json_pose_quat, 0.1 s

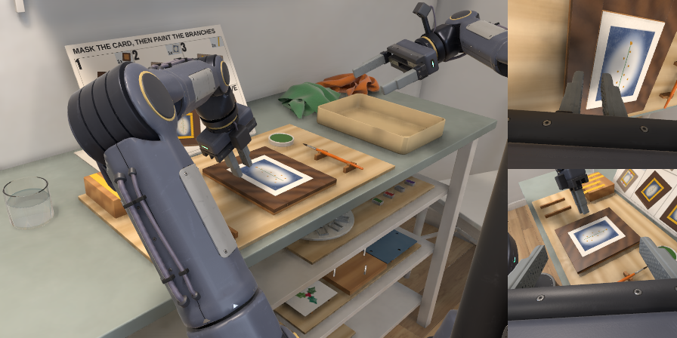R 530 -260 222, 11 91 -41, 99 -12 0, 110. L 534 32 70, 18 -40 -90, 36 -83 43, 20. Base. Camera -265 373 506, 81 -37 -45, -41 -91 3
{"right": {"position": [0.530, -0.260, 0.222], "rotation": [0.360, -0.629, -0.555, -0.408], "gripper": 0.110}, "left": {"position": [0.534, 0.032, 0.070], "rotation": [0.217, 0.955, 0.199, 0.048], "gripper": 0.020}, "base": [0.000, 0.000, 0.000]}

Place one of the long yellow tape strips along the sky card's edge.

{"right": {"position": [0.529, -0.259, 0.222]}, "left": {"position": [0.527, 0.056, 0.076], "rotation": [0.220, 0.918, 0.317, 0.095], "gripper": 0.030}}
